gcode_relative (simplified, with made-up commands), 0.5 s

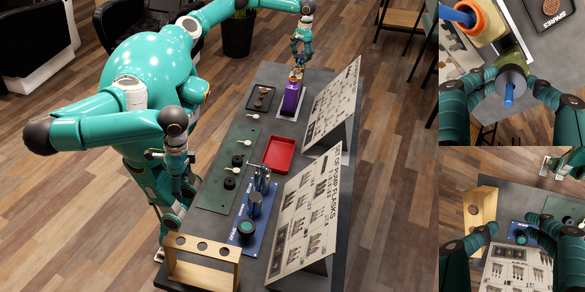R 269 -434 1092, 0 0 -100, -26 97 0, 36, tips 0 -27 145, 12 26 147, -12 26 147. L 460 542 993, 2 -2 -100, -82 57 -3, 37, tips 0 28 145, 12 -26 147, -12 -27 147. Base. Camera 572 -1027 1866, -22 69 -69, 95 31 0

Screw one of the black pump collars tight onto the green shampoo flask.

T1 G91 G1 X0.0 Y0.0 Z0.0 A0.0 B0.0 C0.0 S35.9
T2 G91 G1 X-0.2 Y0.4 Z-2.7 A0.0 B-0.1 C-4.4 S19.1
T2 M100 (thumb) 0.0 -18.9 -6.5
T2 M100 (index) 0.0 13.2 -4.3
T2 M100 (middle) 0.0 17.1 -4.0
